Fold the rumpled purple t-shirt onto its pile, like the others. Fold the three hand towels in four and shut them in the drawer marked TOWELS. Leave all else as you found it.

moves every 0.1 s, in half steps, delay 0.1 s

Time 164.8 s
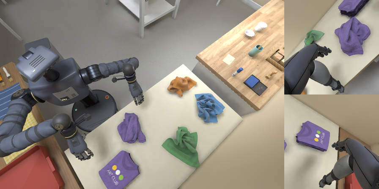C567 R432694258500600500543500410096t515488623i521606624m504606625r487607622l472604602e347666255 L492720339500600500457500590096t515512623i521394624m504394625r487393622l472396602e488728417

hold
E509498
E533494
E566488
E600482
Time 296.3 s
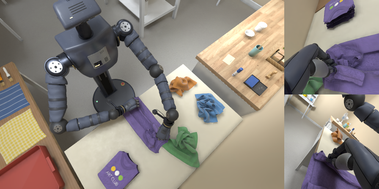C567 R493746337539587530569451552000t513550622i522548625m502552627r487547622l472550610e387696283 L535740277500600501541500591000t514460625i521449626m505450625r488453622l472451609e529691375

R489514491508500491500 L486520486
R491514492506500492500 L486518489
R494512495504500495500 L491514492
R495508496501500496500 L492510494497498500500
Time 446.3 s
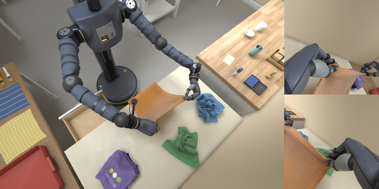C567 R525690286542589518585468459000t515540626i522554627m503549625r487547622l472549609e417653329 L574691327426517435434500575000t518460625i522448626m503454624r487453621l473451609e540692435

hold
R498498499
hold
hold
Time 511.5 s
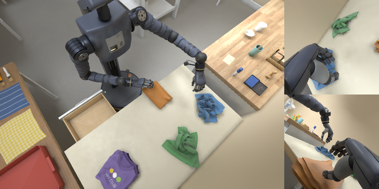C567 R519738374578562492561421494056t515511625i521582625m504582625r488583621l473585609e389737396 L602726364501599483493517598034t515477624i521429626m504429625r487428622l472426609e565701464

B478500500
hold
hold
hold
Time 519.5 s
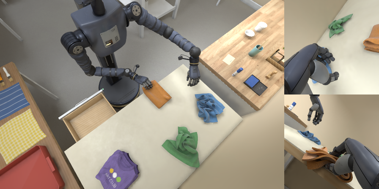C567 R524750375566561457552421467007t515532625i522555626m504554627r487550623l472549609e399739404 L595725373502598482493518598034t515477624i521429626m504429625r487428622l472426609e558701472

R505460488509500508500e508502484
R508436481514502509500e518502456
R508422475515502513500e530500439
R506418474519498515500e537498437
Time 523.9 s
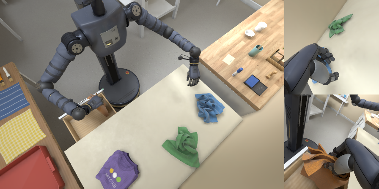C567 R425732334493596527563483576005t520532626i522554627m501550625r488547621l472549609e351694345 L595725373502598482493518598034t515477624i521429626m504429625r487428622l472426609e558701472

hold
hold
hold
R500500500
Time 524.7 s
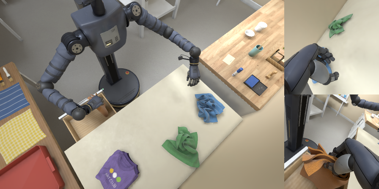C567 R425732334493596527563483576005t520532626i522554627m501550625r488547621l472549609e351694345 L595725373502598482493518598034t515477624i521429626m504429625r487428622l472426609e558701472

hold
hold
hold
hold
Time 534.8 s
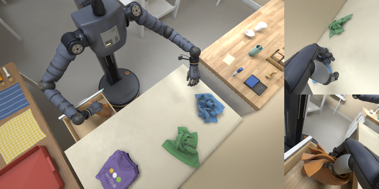C567 R418749329497596528566481573005t520532626i522554627m501551625r488547621l472549609e351698348 L595725373502598482493518598034t515477624i521429626m504429625r487428622l472426609e558701472

R469520477501502498500
R472522477
R474524478501500498500
R474526478
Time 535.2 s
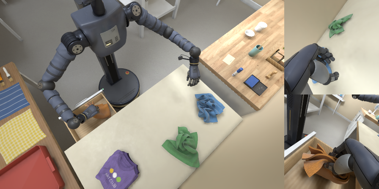C567 R413753324498596528567480572005t520532626i522554627m501551625r488547621l472549609e351698349 L595725373502598482493518598034t515477624i521429626m504429625r487428622l472426609e558701472

R474526478
R474526478500502500500
R475528480501502498500
R475530480
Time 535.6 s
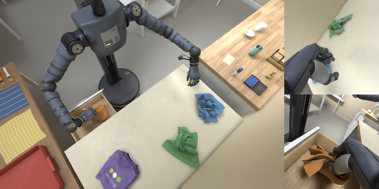C567 R407758320499596529567479571005t520532626i522554627m501551625r488547621l472549609e352699348 L595725373502598482493518598034t515477624i521429626m504429625r487428622l472426609e558701472

R475530480500500497500
R475530480
R477530481501502498500
R478530482
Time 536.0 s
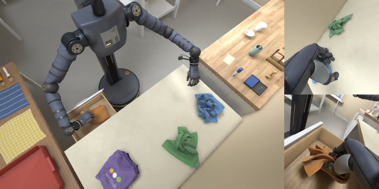C567 R402765315502595530567477570005t520532626i522554627m501551625r488547621l472549609e355702347 L595725373502598482493518598034t515477624i521429626m504429625r487428622l472426609e558701472

R478532482501502498500
R480534483
R480536483501500498500
R481536485503502497500
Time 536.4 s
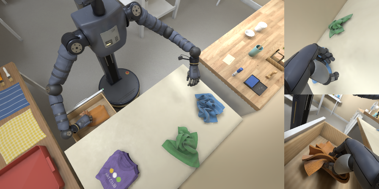C567 R397772311503595531568475569005t520532626i522554627m501551625r488547621l472549609e361704345 L595725373502598482493518598034t515477624i521429626m504429625r487428622l472426609e558701472

R485534487501502496500
R488530490500502497500
R489524491501502498500
R494518495
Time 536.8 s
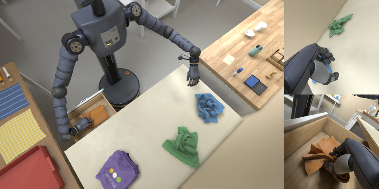C567 R394779309507594533568472568005t519532626i522554627m501551625r488547621l472549609e368706342 L595725373502598482493518598034t515477624i521429626m504429625r487428622l472426609e558701472

R497510497
hold
hold
hold
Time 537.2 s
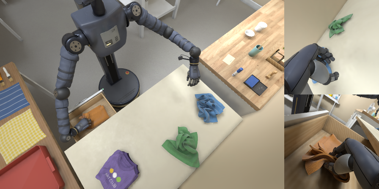C567 R393782308507594533568471567005t519532626i522554627m501551625r488547621l472549609e372707340 L595725373502598482493518598034t515477624i521429626m504429625r487428622l472426609e558701472

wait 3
Rt501541481i497477490m503490495r501497499l500501500
Rt498525490i498491496m502500498r500504500l498509502
Rt496498498i499513500m502518501r499524502l497522502
Rt496481499i500524498m501523500r499528501l499529500
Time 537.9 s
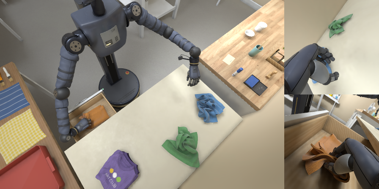C567 R393782308507594533568471567006t519532626i521555627m502552626r488549622l472551610e372707340 L595725373502598482493518598034t515477624i521429626m504429625r487428622l472426609e558701472

Rt496477499i500523498m502524499r501522499l502523498
Rt498481499i500517498m502515499r501509498
Rt499494500i500505500m501507500r500507499l502505499
Rm500501500
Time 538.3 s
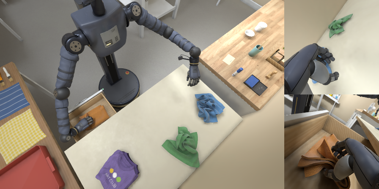C567 R393782308507594533568471567052t515513624i521581625m504579625r488576622l472581610e372707340 L595725373502598482493518598034t515477624i521429626m504429625r487428622l472426609e558701472

Rt500502500r500503500
Ri500499500
hold
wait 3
R498500499
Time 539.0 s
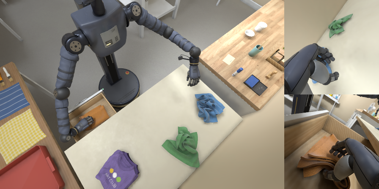C567 R393782308507594533568471567053t515513624i521580625m504580625r488581621l473583609e372707340 L595725373502598482493518598034t515477624i521429626m504429625r487428622l472426609e558701472

R495498496
R494498495
R488498493
R486496491
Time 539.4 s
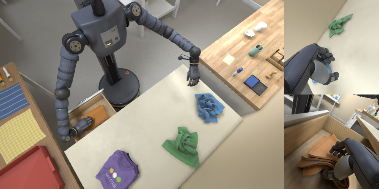C567 R392782307507594533568471567053t515513624i521580625m504580625r488581621l473583609e373706339 L595725373502598482493518598034t515477624i521429626m504429625r487428622l472426609e558701472

R489490491
R491488492
R492486494
R494484495
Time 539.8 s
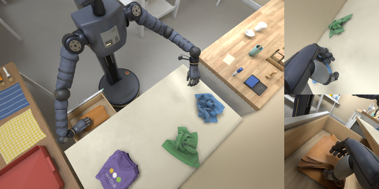C567 R389780305507594533568471567053t515513624i521580625m504580625r488581621l473583609e374705337 L595725373502598482493518598034t515477624i521429626m504429625r487428622l472426609e558701472

R495484496
R495484496
R494484498
R496482499
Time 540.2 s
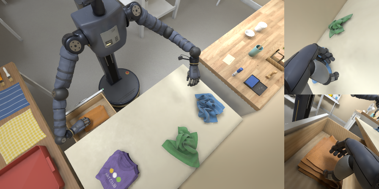C567 R388776304507594533568471567053t515513624i521580625m504580625r488581621l473583609e372704337 L595725373502598482493518598034t515477624i521429626m504429625r487428622l472426609e558701472

R497482500
R498482499
R496484499
R497484500
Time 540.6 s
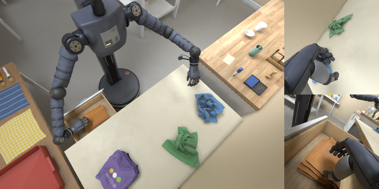C567 R388772304507594533568471567053t515513624i521580625m504580625r488581621l473583609e368703338 L595725373502598482493518598034t515477624i521429626m504429625r487428622l472426609e558701472

R499484502
R499486502
R498490499
R500492500
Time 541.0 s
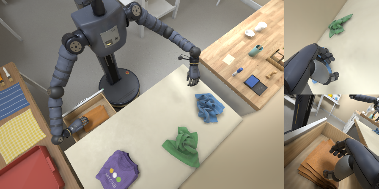C567 R387769304507594533568471567053t515513624i521580625m504580625r488581621l473583609e366702340 L595725373502598482493518598034t515477624i521429626m504429625r487428622l472426609e558701472

R500496500
hold
hold
R502478501t500502500i500498500m500499500r500498500 L505502497500496500500t500499500i500501500m500501500r500501500l500501500
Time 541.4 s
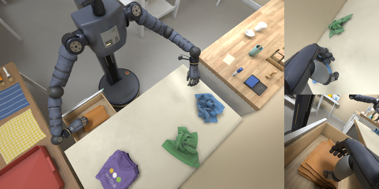C567 R387769304507594533568471567053t515513624i521580625m504580625r488581621l473583609e365701340 L595725373502598482493518598034t515477624i521429626m504429625r487428622l472426609e558701472

R502454501498502499500t500504500r500496500l500496500e457472508 L509504492500490500500
R502434504497506497500t501516498i500492499m500496499e439454512 L513504490502484501500
R506422508497508497500t500504500i500498500m500499500 L517506488503480500500
R512416510497508497500t501514498i500491499m500495500 L519508487503478500500
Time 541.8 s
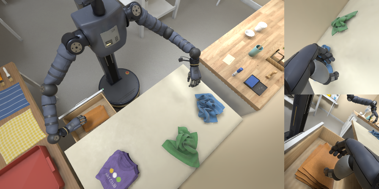C567 R388758305509595531570472566039t515522623i521575625m504578625r488577621l473579609e357696341 L597726371503599483484517597032t515477624i521430626m504430625r487429622l472427609e558701471

R517416511497508497500t500494501i500501501m500499501 L520510485502476501500
R525424513497514495500i500502500 L521510484502474501500
R535432514498520493500e456448518 L523510485501472498500
R548440514501522493500 L521508487501470498500
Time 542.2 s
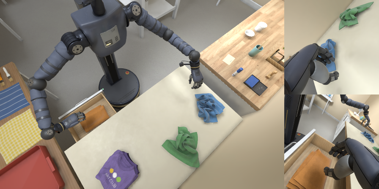C567 R393741307513595528575472560042t515519624i521575625m504576625r488577621l473579609e345685346 L602728368505599486466515593032t515477624i521430626m504430625r487429622l472427609e558702467

R559444513501522493500 L519508487500472500500
R565450512501522493500 L519510487502474501500
R569454513501522493500 L517510488502474501500
R572458510501522493500 L517508488501472498500
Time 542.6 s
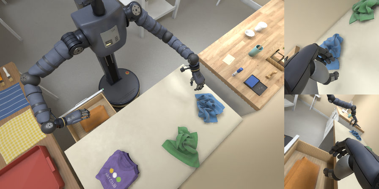C567 R408728310523594525583468546044t515517624i521576625m504576626r488577621l473579609e339678349 L607730365507599488446514583032t515477624i521430626m504430625r487429622l472427609e556703461

R570460509502524491500 L517510488501474498500
R572460507502524488500 L517510488502476501500
R573460506503524487500 L517510488502476501500
R573462503503526487500 L517510488502478501500
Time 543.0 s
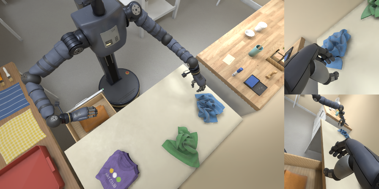C567 R422720312532592521587462532044t515517624i521576625m504577626r488577621l473579609e338680351 L610732362509599490432513573032t515477624i521430626m504430625r487429622l472427609e555704456

R574464501503526487500e503506500 L516512490502478501500
R577468501503524487500 L515512489502478501500
R578472500503524487500 L516512490502478501500
R579476498503524487500 L516514490502478501500
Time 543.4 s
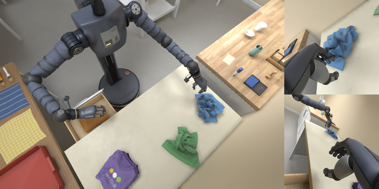C567 R439712312544588517587454515044t515517624i521576625m504577626r488577621l473579609e339681350 L614734360509599493421511560032t515477624i521430626m504430625r487429622l472427609e554703450

R581480496504520485500 L515518491502478501500
R582484495504516483500 L515520489502480501500
R582488492505514481500 L516524490502480501500
R576492493506512484500e541538479 L515524491502482501500
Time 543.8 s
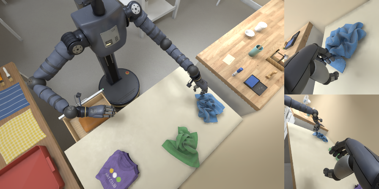C567 R457708311555582513583444501044t515517624i521576625m504577626r488577621l473579609e344685346 L617739358508600495412510547032t515477624i521430626m504430625r487429622l472427609e552702443

R567494491504510485500 L511522493502484501500
R553496492503508490500 L508518496500486500500
R538498495502506491500 L507512498500490500500
R520500498
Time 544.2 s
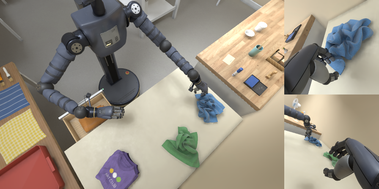C567 R471706309564576512577437493044t515517624i521576625m504577626r488577621l473579609e353692342 L620743357508600497407509537032t515477624i521430626m504430625r487429622l472427609e550701437

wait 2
L500500500
hold
Lt500497500i500503500m500503500r500503500l500503500
L499504502t501493499i500505499m500502500r500506500l500506500
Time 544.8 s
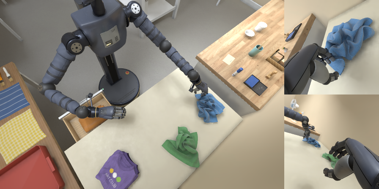C567 R472706309565575512576435493044t515517624i521576625m504577626r488577621l473579609e355694342 L620744357508600497407508536032t515477624i521430626m504430625r487429622l472427609e550700436

L497510503t500498500i500502500m500502500r500502500l500502500
L496514505t500493499i500505499m500502500r500505500l500505500
L496518505t499502500i500499500m500501500r500499500l500499500
L499520504
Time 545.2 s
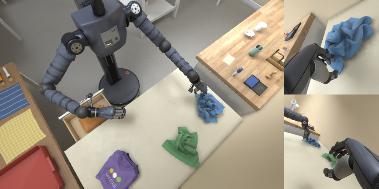C567 R472706309565575512576435493044t515517624i521576625m504577626r488577621l473579609e355694342 L619745357508600497407508536023t515472624i521434625m504432625r487434622l472432609e550701436

L499520502t500504501r500497500
L500518500
L501518498
L503514500
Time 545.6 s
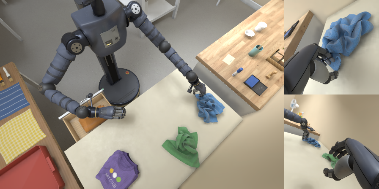C567 R472706309565575512576435493044t515517624i521576625m504577626r488577621l473579609e355694342 L619750358508600497407508536026t515474624i521433625m504433625r487432622l472431609e549702436

L503508500
L501504498
hold
L500500500
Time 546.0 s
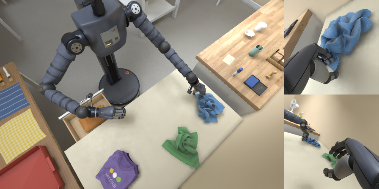C567 R472706309565575512576435493044t515517624i521576625m504577626r488577621l473579609e355694342 L620752357508600497407508536026t515474624i521433625m504433625r487432622l472431609e548702435

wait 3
L500502500
L500506500i500500501
L500508500
L500508500
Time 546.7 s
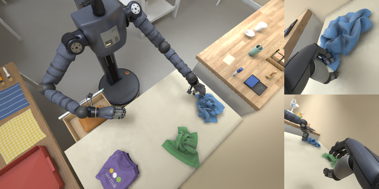C567 R472706309565575512576435493044t515517624i521576625m504577626r488577621l473579609e355694342 L620752357508600497407509536026t515474624i521433626m504433625r487432622l472431609e548702435

L500508500500498500500t500499500
L502510501
hold
Li500499500
hold
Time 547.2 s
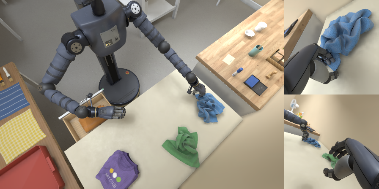C567 R472706309565575512576435493044t515517624i521576625m504577626r488577621l473579609e355694342 L620752357508600496407509535026t515474624i521433625m504433625r487432622l472431609e548702435

Li499498499
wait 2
Li500499500
Lt501494500i501502501m500505501r500505500l500505500
L500510500501500498500i501503501m500505500
Lt500494500i500504500m500505500r500505500l500506500
Lt500495500i500506500m500506500r500505500l500506500
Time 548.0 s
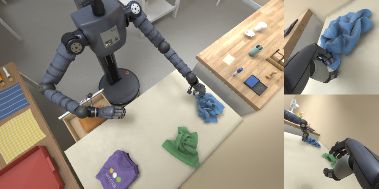C567 R472706309565575512576435493044t515517624i521576625m504577626r488577621l473579609e355694342 L620752357509600497407509535021t515471625i521434626m504436626r487436622l472434609e548702435

Lt500495500i500506500m500506500r500505500l500506500
Lt500494500i500505500m500506500r500505500l501506500
Lt500494500i500506500m500506500r500505500l501506500
Lt500494500i500506500m500506500r500505500l500506500
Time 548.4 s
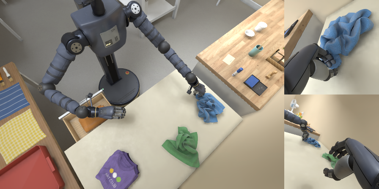C567 R472706309565575512576435493044t515517624i521576625m504577626r488577621l473579609e355694342 L620752357509600497407510535010t515466625i521440626m504442626r487442622l472442609e548702435

Lt500494499i500506499m500507499r500506500l500506500
Lt500493499i500507499m500507499r500506500l500506500
L500512503t500492499m500501499r500506500
Lt500496499i500507499
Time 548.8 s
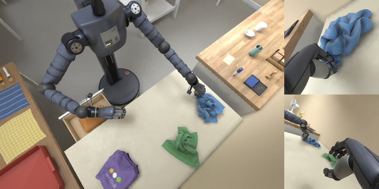C567 R472706309565575512576435493044t515517624i521576625m504577626r488577621l473579609e355694342 L620752357509599497407510535002t515463625i521445626m504447626r487449622l472449610e548702435

Lt500492498i500504499m500503499
L499512502t502478492i499511496m501508497
Lt503465484i498517492m501512495r500501500
Lt505458478i498520490m501514493
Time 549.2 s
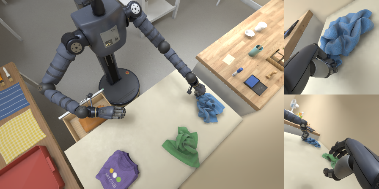C567 R472706309565575512576435493044t515517624i521576625m504577626r488577621l473579609e355694342 L620752357509599496407510535000t515463626i521449626m504447626r487452622l472451610e548702435

hold
Li498520490
Lm502510495
hold
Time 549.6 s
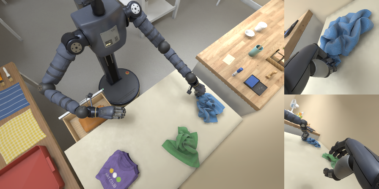C567 R472706309565575512576435493044t515517624i521576625m504577626r488577621l473579609e355694342 L620752357509600497407510535000t515460625i521448626m502451625r487453622l472451610e548702435

hold
L499510502t505466481i497523489
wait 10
L500498500500502500500
L499494502
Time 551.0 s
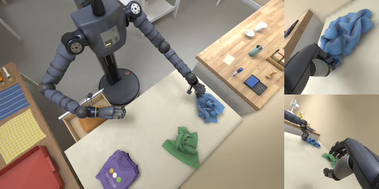C567 R472706309565575512576435493044t515517624i521576625m504577626r488577621l473579609e355694342 L620752357509600497407510535000t514453623i522447626m503456622r487453622l472451610e548702435

L499486502500504500500
L497476500498506499500
L498468499498506499500
L500468500500506497500
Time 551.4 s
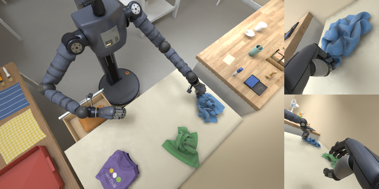C567 R472706309565575512576436493044t515517624i521576625m504577626r488577621l473579609e355694342 L620749357510599496408511538000t514453623i522447626m503456623r487453622l472451610e549703437

L500468500500506497500
L497472500498506499500
L499478502498504499500
L500484500
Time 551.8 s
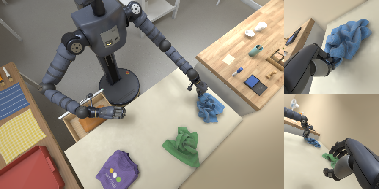C567 R472706309565575512576435493044t515517624i521576625m504577626r488577621l473579609e355694342 L619743357511599495410512542000t514453623i522447626m503456623r487453622l472451610e550702439

L498492499500502500500
hold
hold
hold
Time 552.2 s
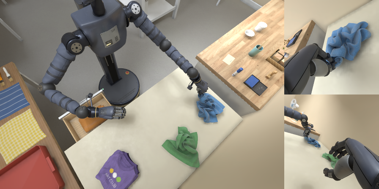C567 R472706309565575512576435493044t515517624i521576625m504577626r488577621l473579609e355694342 L619740357511599495411513543000t514453623i522447626m503456623r487453622l472451610e551702440

L501480498498502499500
L498456496497506495500
L497436495495510493500
L495426496497510495500
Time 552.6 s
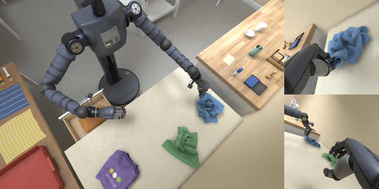C567 R472706309565575512576436493044t515517624i521576625m504577626r488577621l473579609e355694342 L619734356514599493412515546000t514452623i522447626m503456623r487453622l472451610e551702441

L494418495497512495500
L492418494495512493500
L492420494495512493500
L489420494496512492500
